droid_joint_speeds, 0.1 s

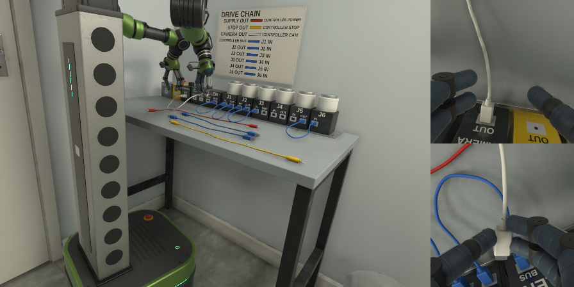R joints -46 2 85 -23 -110 -39, 364 18 911, 9 13 -99, 12 98 14, 8, tips 0 -13 144, 12 12 146, -12 13 146. L joints -6 -16 101 -34 -95 -70, 349 245 905, 7 -7 -100, -22 97 -9, 46, tips 0 32 145, 12 -31 146, -12 -31 146. Torso joints 828. Base. Camera -381 -883 1062, 65 69 -32, 74 -66 8

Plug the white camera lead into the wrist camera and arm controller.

[-0.12, 0.19, -0.32, -0.24, 0.38, -0.54, 1.00, 0.000, 0.000, 0.000, 0.000, 0.000, 0.000, 0.000, 0.000, 0.000, 0.14, -0.29, 0.18, 0.13, -0.39, 0.71, 0.63, 0.000, 0.000, 0.000, 0.000, 0.000, 0.000, 0.000, 0.000, 0.000, 0.000, 0.000, 0.000, 0.00]
